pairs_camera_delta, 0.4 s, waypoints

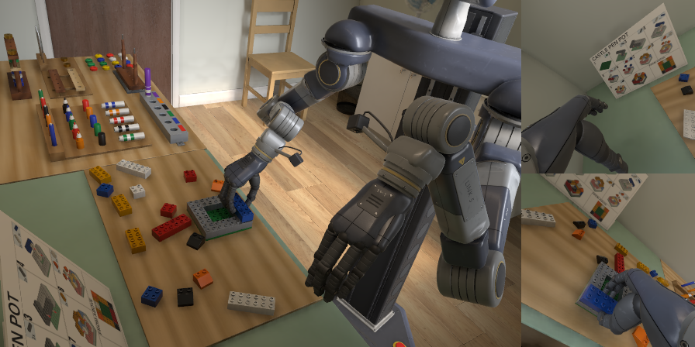R -54 79 1067, -12 83 55, -87 19 -47, 30, tips 14 24 124, 24 69 126, 6 69 125, -10 43 56, -22 42 51. L 117 132 607, -12 82 55, 74 -30 60, 96, tips 15 12 123, 21 -106 124, 4 -106 125, -13 -107 122, -28 -104 102. Base. Camera 718, 12 -82 -55

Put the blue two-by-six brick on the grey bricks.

R: position x=+1 y=+1 z=+1 rotation rx=+0.5 ry=-0.2 rz=+0.3 grip=+8 thumb thumb_x=+0 thumb_y=-4 thumb_z=+0 index index_x=+0 index_y=+4 index_z=+0 middle middle_x=+0 middle_y=+3 middle_z=+0 ring ring_x=+0 ring_y=-1 ring_z=+2 little little_x=+1 little_y=-1 little_z=+1 | L: position x=+0 y=+0 z=+0 rotation rx=+0.0 ry=+0.0 rz=+0.0 | base forward=+0 left=+0 turn_left=+0.0
